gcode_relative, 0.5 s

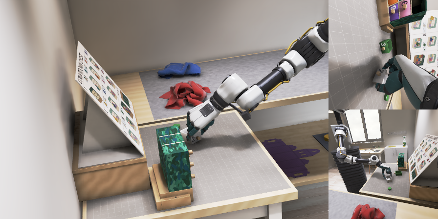R 394 -619 27, -3 -57 -82, 100 -5 0, 28, tips 15 16 124, 15 74 125, 7 44 66, -10 41 58, -21 40 53. Base. Camera 1393 461 772, -58 -71 -40, -74 66 -11

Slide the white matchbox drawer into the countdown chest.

G91 G1 X11.4 Y22.3 Z51.9 A0.0 B-0.1 C4.9 S13.5
M100 (middle) 0.0 1.1 -1.4
M100 (ring) -0.3 1.8 -1.7
M100 (little) -0.3 1.0 -1.4
